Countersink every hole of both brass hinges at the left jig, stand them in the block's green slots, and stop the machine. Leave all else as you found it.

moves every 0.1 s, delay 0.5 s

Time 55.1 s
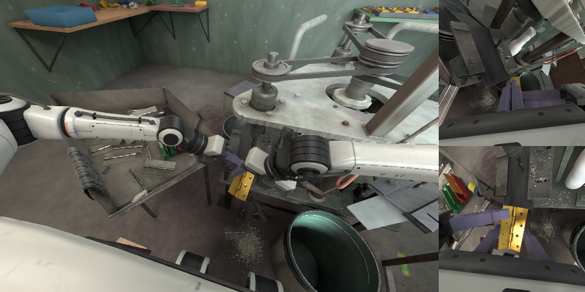C548 R519614315469590532586541469063e609536268 L521610327574566508563435458013e400545305 E515548

R500499500495514505500 L479470503
R500500500491526509500 L483472502
R500499500488537513500 L491481500
R500500500485544516500 L497490500
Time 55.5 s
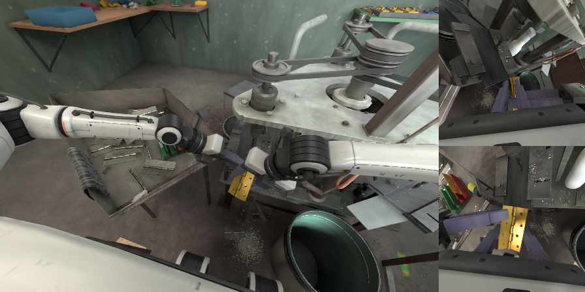C548 R519614315469590532586541468063e609536268 L519608327574566508563435458017e399545305 E515548

R500500500484548517500
R500500500483550517500e502512497
R500499500483550518500
R500499500483550518500
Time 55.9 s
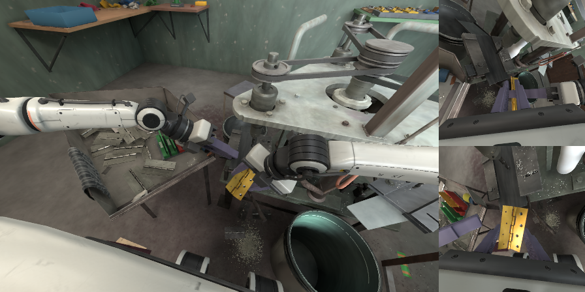C548 R519614315469590531568544442063e609539268 L512597328574566508563435458017e392540300 E515548

R500500500483550518500
R500500500483549518500
R500500500483549517500
R500500500483550517500e498514497
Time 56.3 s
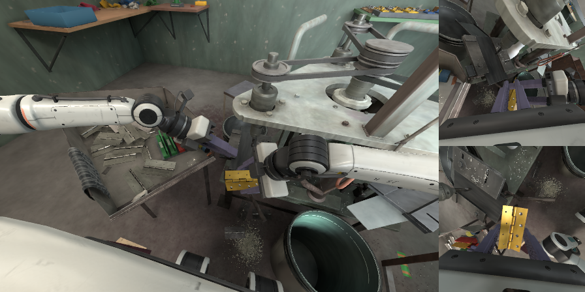C548 R519614315469590532499533406063e610546266 L511595328574566508563435458017e391539299 E515548

R499499500484550517500
R500499500484548517500 L500501500
R499499500485544516500 L501504500
R500500500488535513500 L504511500
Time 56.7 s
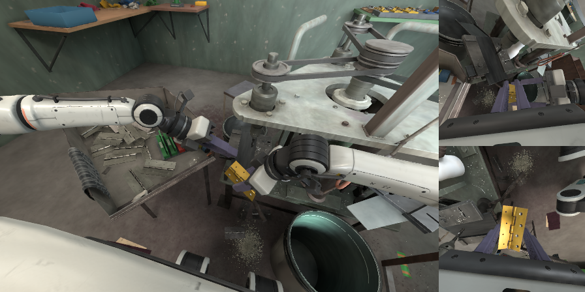C548 R519615315469590531429500429063e610553264 L511596328574566508563435458017e391539299 E515548

R500500500492525509500 L508519500
R500500500496514505500 L512523499e512507509
R499499500498505502500 L516524497e515506511
R500499500 L516520496
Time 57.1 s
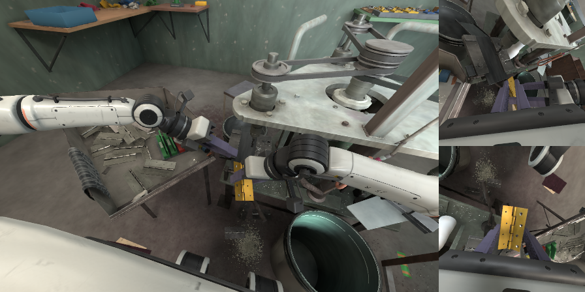C548 R519614315469590531405468498063e608560263 L511596328574566508563435458017e391539299 E515548

L513515497
L508509498500500500500
hold
hold
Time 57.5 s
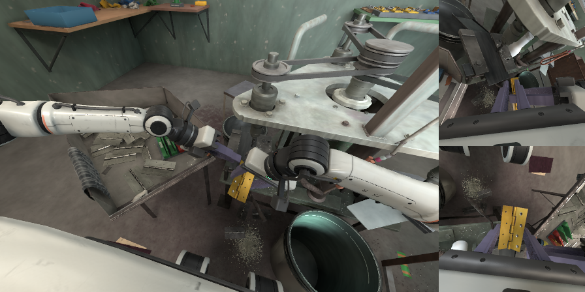C548 R519614315469589532414459531063e608565261 L516604327574566508563435458017e394542302 E515548

hold
hold
hold
L500500500500500500484
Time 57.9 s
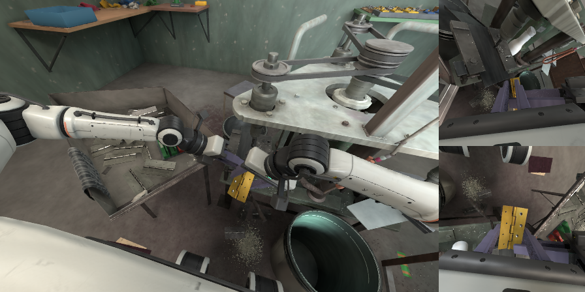C548 R519614315469590532415459532063e607565261 L520610326574566508563434458017e400545305 E515548

hold
hold
hold
hold
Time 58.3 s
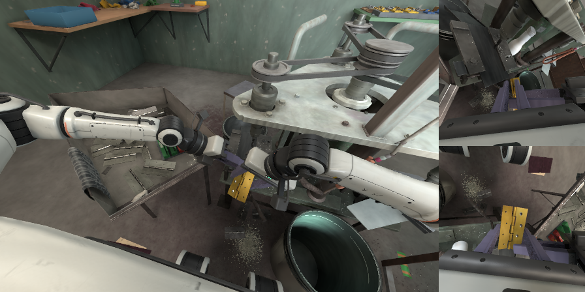C548 R519614315469590532414459532063e607565261 L520610326574566508563434458017e400545305 E515548

hold
hold
hold
R500500500500500499515
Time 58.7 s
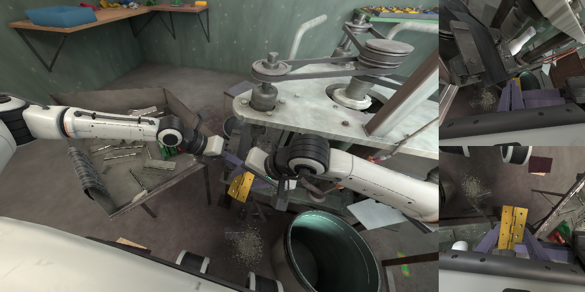C548 R519614315469590531414459531063e607565261 L520610326574566508563434458002e400545305 E515548

hold
hold
hold
R500499500
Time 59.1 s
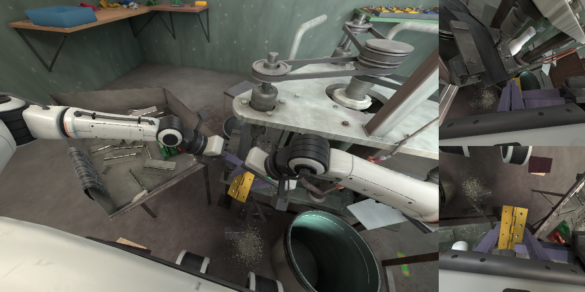C548 R519614315468590531414459531063e608565261 L520610326574566508563434458002e400545305 E515548

R502493497
R505486495
R508478492e510485498
R510472490e512483497
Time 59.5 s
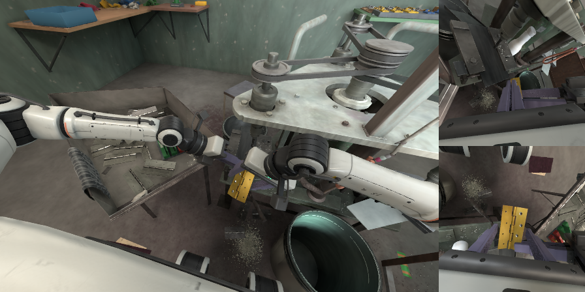C548 R519614315469590531414459531078e607565262 L520610326574566508563434458002e400545305 E515548

R508479493500500500500
R503492497
hold
hold
